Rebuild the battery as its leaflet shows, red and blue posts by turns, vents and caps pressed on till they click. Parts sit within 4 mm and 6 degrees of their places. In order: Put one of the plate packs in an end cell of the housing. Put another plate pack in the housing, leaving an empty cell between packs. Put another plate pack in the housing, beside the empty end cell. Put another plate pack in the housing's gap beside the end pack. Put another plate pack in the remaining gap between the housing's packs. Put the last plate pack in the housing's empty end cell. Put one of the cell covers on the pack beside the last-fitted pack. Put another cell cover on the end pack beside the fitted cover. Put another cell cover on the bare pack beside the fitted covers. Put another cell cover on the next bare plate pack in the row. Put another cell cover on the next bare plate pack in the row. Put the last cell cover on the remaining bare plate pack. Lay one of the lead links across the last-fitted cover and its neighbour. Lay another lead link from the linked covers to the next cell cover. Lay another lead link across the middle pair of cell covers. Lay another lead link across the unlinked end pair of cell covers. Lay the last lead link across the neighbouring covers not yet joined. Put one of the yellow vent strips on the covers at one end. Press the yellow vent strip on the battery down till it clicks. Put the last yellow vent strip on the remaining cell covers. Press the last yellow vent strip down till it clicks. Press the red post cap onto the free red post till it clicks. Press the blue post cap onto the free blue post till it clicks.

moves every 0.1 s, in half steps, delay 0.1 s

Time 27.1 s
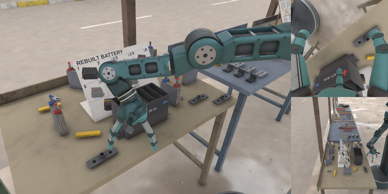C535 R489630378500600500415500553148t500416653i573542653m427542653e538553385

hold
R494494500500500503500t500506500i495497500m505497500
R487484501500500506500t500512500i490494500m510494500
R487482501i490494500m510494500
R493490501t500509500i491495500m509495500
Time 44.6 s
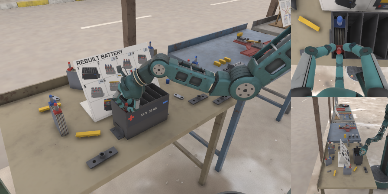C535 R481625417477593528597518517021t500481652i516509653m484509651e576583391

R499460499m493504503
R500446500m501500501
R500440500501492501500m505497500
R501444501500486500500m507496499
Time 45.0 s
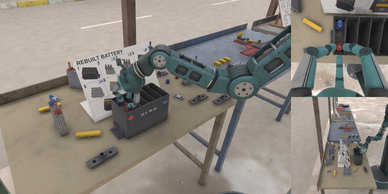C535 R481615416477593528597519518025t500482653i516509653m477513654e574582391

R501456501500484500500
R500470503500488500500m503498499
R500486500500494500500
hold
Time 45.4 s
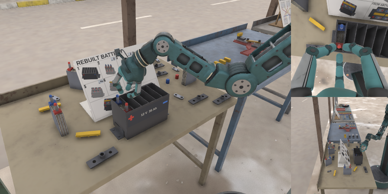C535 R481607417474593526594519528020t500482653i516509653m483510653e573581393

hold
R500500500
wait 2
R499502501
R497504503
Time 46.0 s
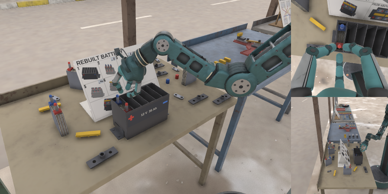C535 R481607416474593526594519528020t500482653i516509653m484509653e573581393

hold
hold
hold
B502500503
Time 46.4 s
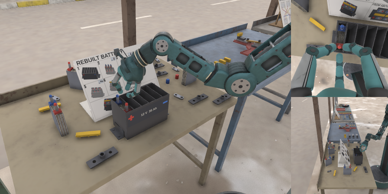C535 R481608417474593526594519528020t500482653i516509653m484509653e573581393

B510500514
B522501531
R494504500 B534501548
R489506499 B542502558
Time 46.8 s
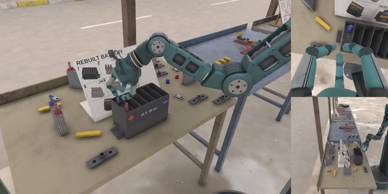C535 R474607409471593524592520534020t500482653i516509653m484509653e568581392

B546503564
B545503563
B540502554
R507496496500498500500 B531501541
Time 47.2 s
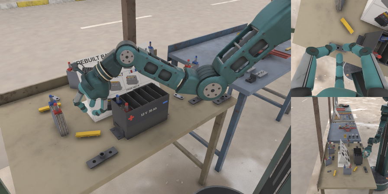C535 R451608387468593519585519550020t500482653i516509653m484509653e549581387

B519501526
R506496504500500500500 B509500510
B513500500
B527500498
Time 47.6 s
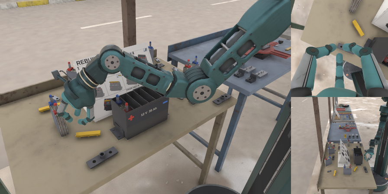C535 R444608378467593517581518556020t500482653i516509653m484509653e539580384

B542500499
B550500499
B551500499
B545500499
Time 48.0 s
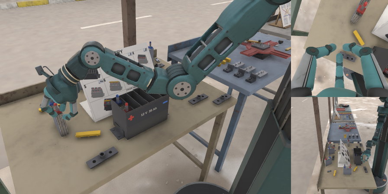C535 R427608383467593517581519556020t500482653i516509653m484509653e524580388

B532500500
B515500500
hold
hold
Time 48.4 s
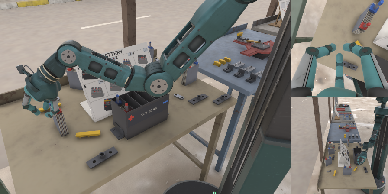C535 R415608387468593517581518555020t500482653i516509653m484509653e510580392

hold
hold
hold
hold
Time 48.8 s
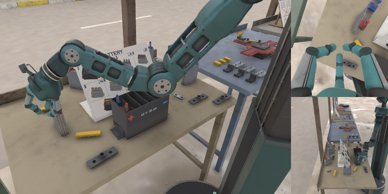C535 R416607386467593517581519555020t500482653i516509653m484509653e511580392

R503498501
hold
hold
R497502508499504498500t500499500i501501500m499500500
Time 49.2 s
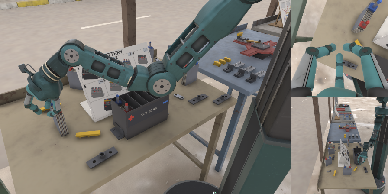C535 R416607386467593517581519556020t500482653i516509653m484509653e510580392

R491506519498508496500t500497500i503502500m498501500
R489508534498514495500
R488508547495518494500
R486510557495524494500
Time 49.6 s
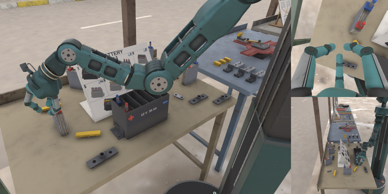C535 R414609392472594518586517549025t500479653i518510653m482510653e509579393

R483512565494528492500
R481512570494528492500
R480514571494528492500
R482514566493528494500
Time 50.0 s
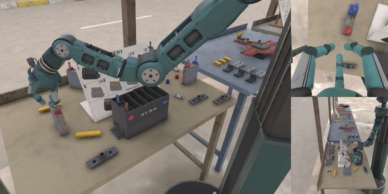C535 R411612406481597518594513530026t500479653i519511653m482510653e503575398

R485512559494524496500
R488508547497518497500
R493506532499514498500
R497502517500508500500
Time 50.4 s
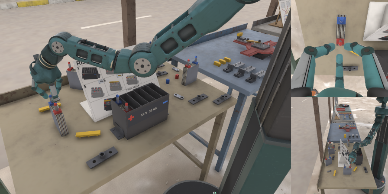C535 R408614417487598516598511514026t500479653i519511653m482510653e498569403

hold
hold
hold
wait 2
R499520498
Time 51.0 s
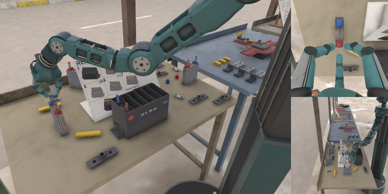C535 R408614419488598517599511512026t500479653i519511653m482510653e498568404

R499542498500502500500
R499550498
R500546500
R500536500
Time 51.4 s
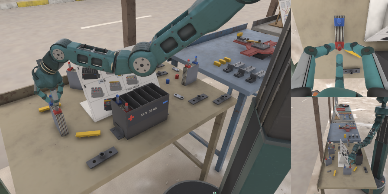C535 R408621418488598517599510511026t500479653i519511653m482510653e498569403

R500524500
R500510500
hold
hold
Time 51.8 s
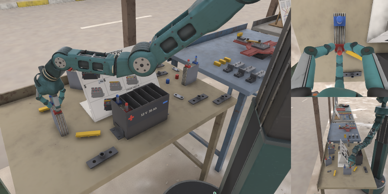C535 R408627418488598517599510511026t500479653i519511653m482510653e498569403

Rt500506500i495497500m505497500
hold
Rt500506500i495497500
Rt500506500i495497500m505497500
